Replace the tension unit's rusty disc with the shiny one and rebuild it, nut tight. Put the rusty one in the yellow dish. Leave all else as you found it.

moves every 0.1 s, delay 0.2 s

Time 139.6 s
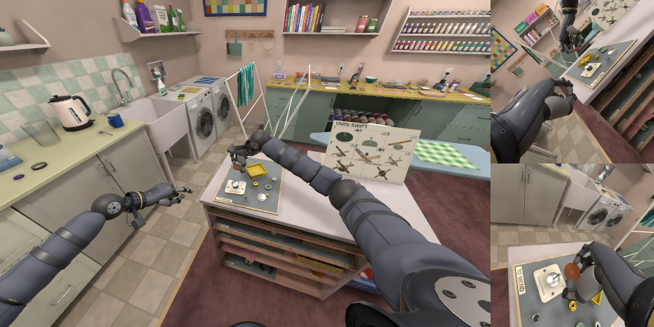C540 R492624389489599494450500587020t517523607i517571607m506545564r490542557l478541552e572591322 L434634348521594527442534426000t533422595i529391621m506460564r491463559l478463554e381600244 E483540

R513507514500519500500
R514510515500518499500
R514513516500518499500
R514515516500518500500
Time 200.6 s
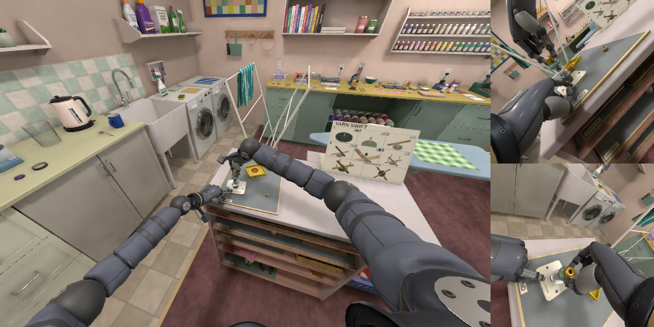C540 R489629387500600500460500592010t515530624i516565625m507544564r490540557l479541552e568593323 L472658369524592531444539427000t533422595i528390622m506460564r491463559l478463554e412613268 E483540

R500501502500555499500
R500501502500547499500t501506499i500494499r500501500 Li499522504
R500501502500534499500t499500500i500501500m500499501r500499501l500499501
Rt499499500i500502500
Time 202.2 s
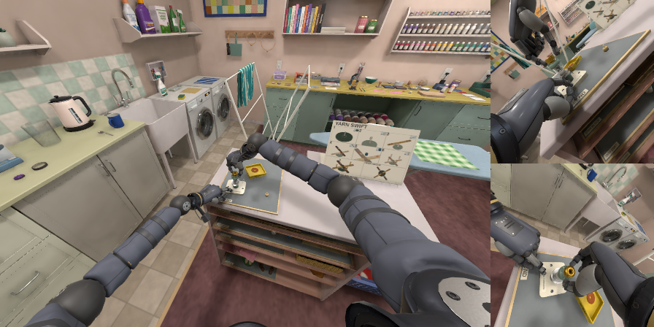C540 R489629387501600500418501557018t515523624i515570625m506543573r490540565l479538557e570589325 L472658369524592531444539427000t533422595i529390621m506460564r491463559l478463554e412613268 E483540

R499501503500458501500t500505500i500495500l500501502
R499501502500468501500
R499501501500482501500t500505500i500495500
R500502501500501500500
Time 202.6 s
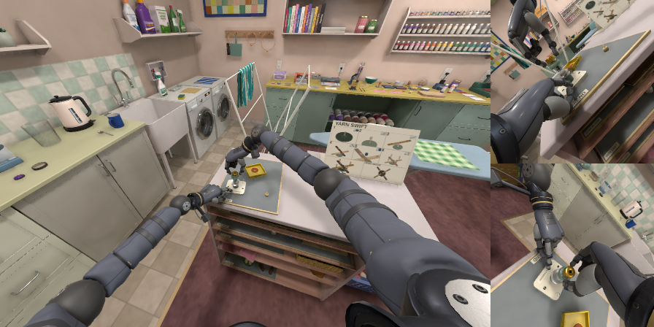C540 R489629387500600500400500498016t515525624i515569626m506543574r490541566l479539559e560585328 L472658369524592531444539427000t533422595i529390622m506460564r491463559l478463554e412613268 E483540

R501502502500519499500t501506498i501494498m500500499r500500499l500500499
R501502502500534499500t501511497i501490497m500500497r500500497l500500497
R500502502500543500500t501512497i501488497l501500497
R500501502500545500500i501488497m500500497r500500497 Li498522505
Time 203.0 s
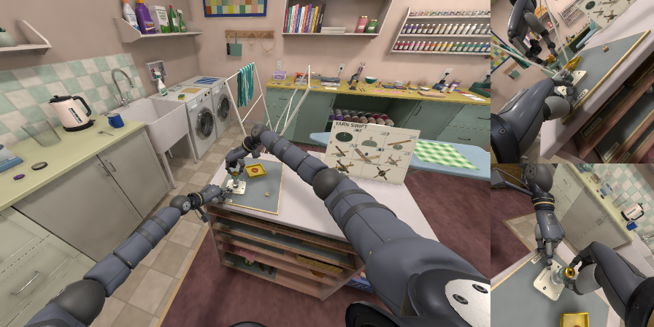C540 R489629387500600500400500508011t515529624i515566625m506543573r490540565l479539559e560585328 L472658369524592531444539427000t533422595i529390622m506460564r491463559l478463554e412613268 E483540

R500501502499545500500t501511497m500500497r500500497l501501498
R500501502499546500500m500500497l501500498
R500502502500548500500m500500497r500500497l500500498
R499502502500550500500m500500497r500500497l500500498 Li498523504
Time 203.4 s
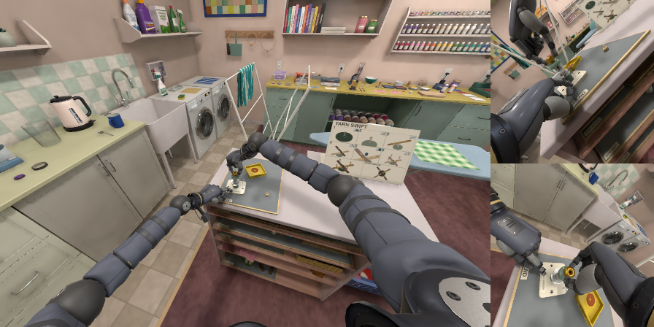C540 R489629387500600499427501568010t515530624i515565625m506543569r490540562l479540556e570589325 L472658370524592531444539427000t533422595i529390621m506460564r491463559l478463554e412613268 E483540

R499501502500553500500
R500501503500556500500m500500497r500501497l500501498 Li498522504
R500502503500556499500
R500501502499551499500t501508498i501493498r500500499l500500499 Li498523505
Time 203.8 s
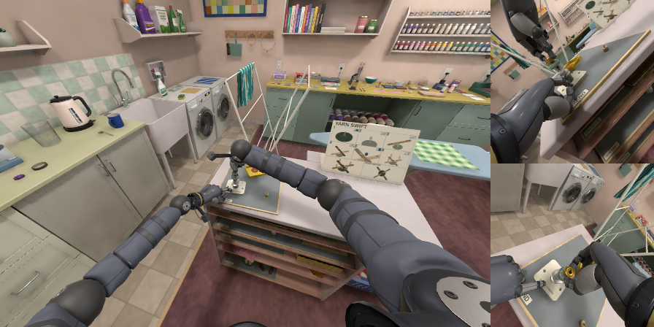C540 R489629387499600500493500600010t515529624i515565625m506543566r490540559l479540554e563592324 L472658370524592531444539427000t533422595i529391621m506460564r491463559l478463554e412613268 E483540

R500501502499538499500t500503500i500499500m500500501r500499501l500499501
R500501502500521499500t500499500i500502500m500500502
R500501502500501499500t501498500i500503500
R500502502499482500500t501497500i500504500
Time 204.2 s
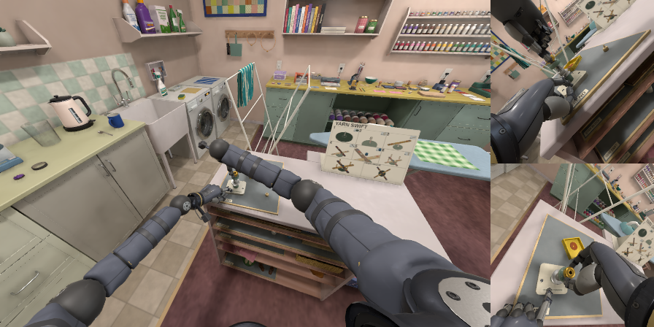C540 R489629387499600500555500584011t514528624i515565625m506543565r491540558l478540553e545593324 L472658370524592531444539427000t533422595i529390621m506460564r491463559l478463554e413613268 E483540

R501502502499464500500
R501502502500451500500e548500500
R500501501500445501500t500499500i500501500m500500503r500500502l500500502
R500501501500445501500t500499500
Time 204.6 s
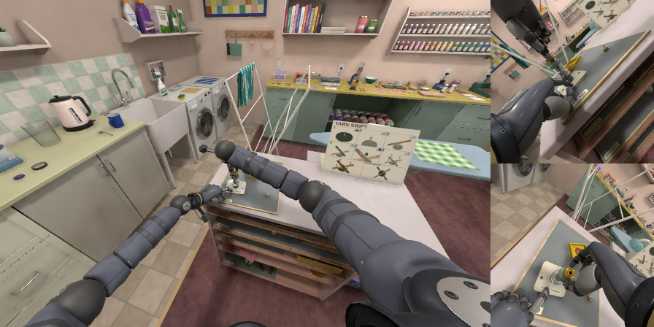C540 R489629387500600500523500597016t515525624i515569625m506543566r491540558l478540553e551594324 L472658369524592531444539427000t533422595i529390621m506460564r491463559l478463554e412613268 E483540

R499501501500447501500i500501500m500500505r500500503l500500503
R499501502500450501500m500500505r499501503l500500503e523486502 Li498523506
R499501502500453501500r500500504
R500500503500455501500r500501503
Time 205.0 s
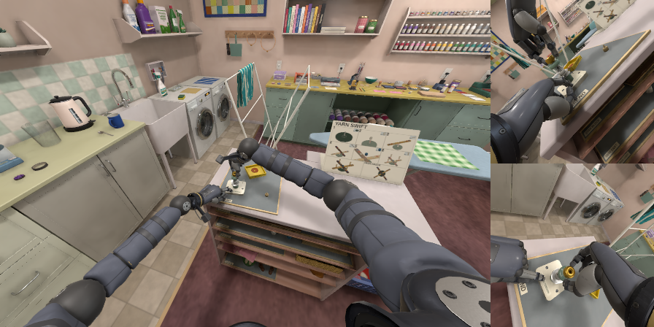C540 R489630387501600500447501584018t515524624i515570625m506543570r491540561l478539556e568592324 L472658370524592531444539427000t533422595i529390621m506460564r491463559l478463554e412613268 E483540

R499501502500456501500m500501502r500500502l501500502
R499501502500456501500r500500502
R499501502500456501500t501504500i500497500
R499501502500464500500t501505500i500495500
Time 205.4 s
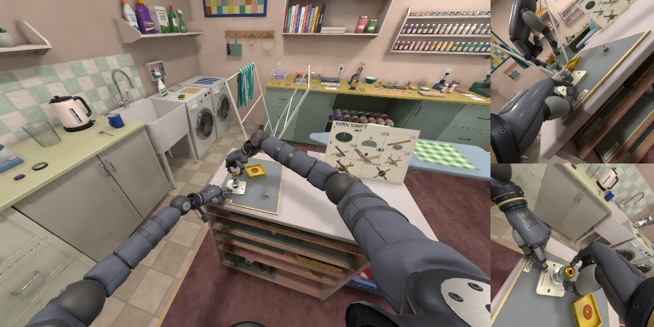C540 R489630387500600500406500533018t515524624i515571625m506543573r490541565l479539559e569588326 L472658370524592531444539427000t533422595i529390622m506460564r491463559l478463554e412613268 E483540

R499500502500474500500 Li498522505
R500501502500486500500t500503500i500495500
Rt500503499i500497499
Rt500508498i501493498m500500497r500500498l500500498
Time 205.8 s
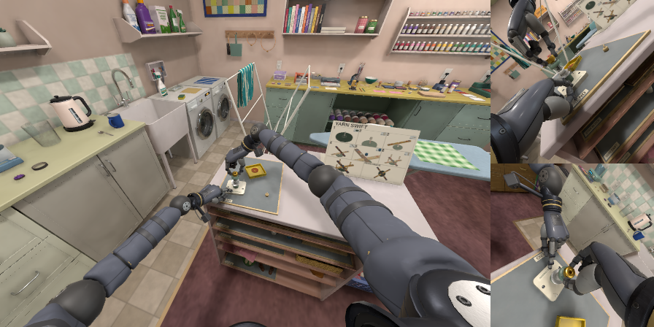C540 R489629387500600500401500487013t515528624i515567625m506544574r490540566l479539559e556583329 L472658369524592531444539427000t533422595i529390622m506460564r491463559l478463554e413613268 E483540

Rt501512496i502488496r500500497
R500501502500501500500m500500497l501500497
R500501502500507500500t500511497m500500497r500500497 Li498522504
R500501501499516500500m500500497r500500497l501500498
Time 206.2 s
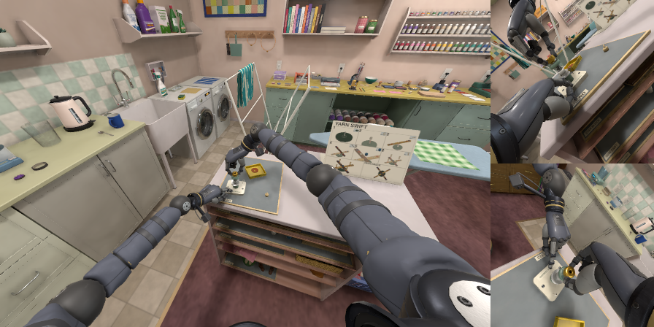C540 R489629387500600500401500485010t516530624i516565625m506544572r490540564l479539558e555583329 L472658369524592531444539427000t533422595i529390622m506460564r491463559l478463554e412613268 E483540

R500501502499529500500m500500497l500500498
R500501502500539499500t502511497m500500497r500500497l500500498
R500501501500543500500e527515490
R500501502500545500500m500500497r499500497l500501498e515517490
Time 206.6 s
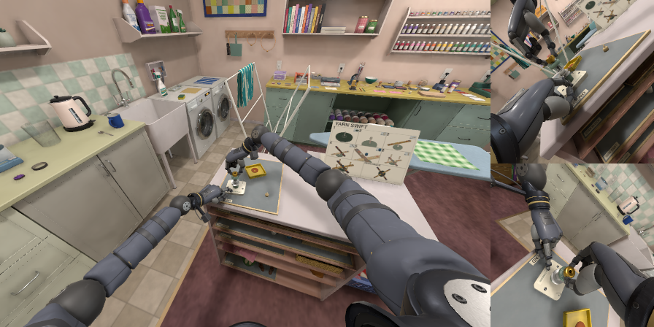C540 R489630387500600500401500517010t514530624i516565625m506544568r491540561l479540555e562586327 L472658369524592531444539427000t533422595i529390621m506460564r491463559l478463554e412613268 E483540

R500501502499546500500 Li498522505
R500501502500547500500m500500497r500501498l500501498
R500501502500549500500
R499501502500552500500
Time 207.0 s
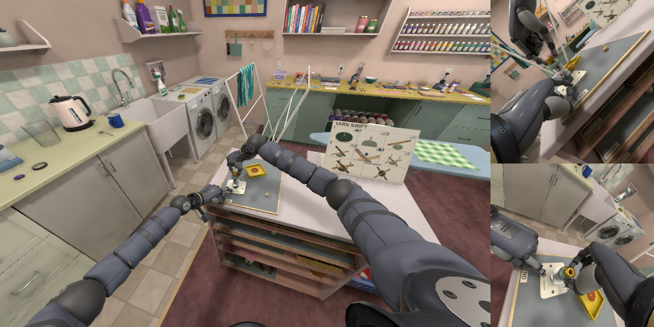C540 R489629387500600499433500574010t515530624i516565625m506544565r490540558l479540553e570592323 L472658369524592531444539427000t533422595i529391621m506460564r491463559l478463554e412613268 E483540

R499501502500554500500t502511497i501489497m500501499r499501499l500501499
R500501502500555499500
R500501503499555499500t502510498i501490498e450496503
R499501502499545499500t500505499i500496499r501500500
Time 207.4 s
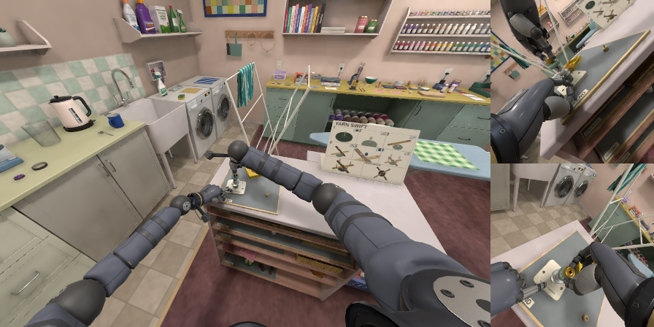C540 R489629387499600500504500600010t515529624i516565625m506545563r490541557l478541552e560595323 L472658369524592531444539427000t533422595i529390621m506460564r491463559l478463554e412613268 E483540

R500501502500530499500t499500500i500501500m500499501l500499501
R500502502500510499500t500499500i500502500 Li498522506
R500501502500492500500t501497500i501503500
R500501502499473500500i500503500
